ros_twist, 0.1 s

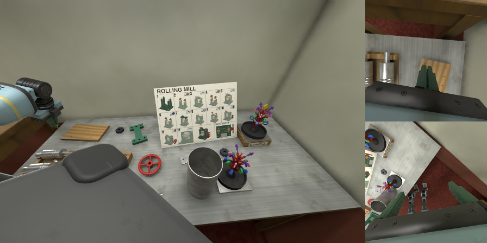R 535 -257 384, 0 0 -100, 0 -100 0, 110. L 159 841 106, -16 26 -95, 85 52 0, 2. Base. Head 36 41. Camera 172 50 522, 61 44 -66, 59 -81 0

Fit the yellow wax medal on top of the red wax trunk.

right_twist: {linear: {x: 0.000, y: 0.000, z: 0.000}, angular: {x: 0.00, y: 0.00, z: 0.00}}
right_gripper: {position: 0.110}
left_twist: {linear: {x: 0.083, y: -0.188, z: 0.168}, angular: {x: -0.02, y: -0.06, z: -0.68}}
left_gripper: {position: 0.000}
cmd_vel: {linear: {x: 0.000, y: 0.000}, angular: {z: 0.00}}
head: {pan: 0.00, tilt: 0.00}
